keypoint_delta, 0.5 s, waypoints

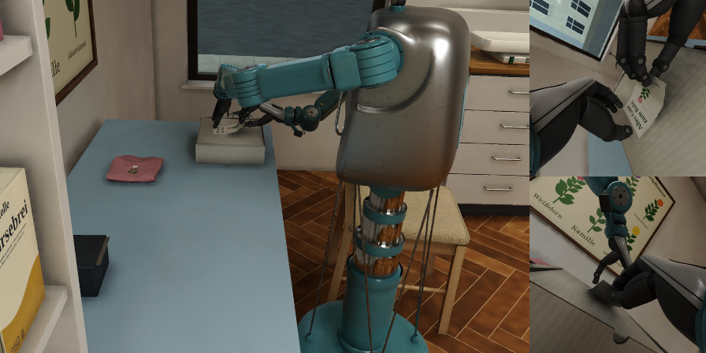R -39 614 1650, -83 55 -3, -55 -83 6, 0, tips 15 43 122, 21 54 124, 4 56 124. L -128 613 1648, -31 95 5, -1 5 -100, 39, tips 15 -20 124, 21 -74 125, 4 -74 125. Base. Camera 710, 2 44 90, 100 -5 0

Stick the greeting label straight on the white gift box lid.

R502505500t500506498i500493497m500498499 L501510502501499502501501493t500500500i500500500m500500500 B500500500
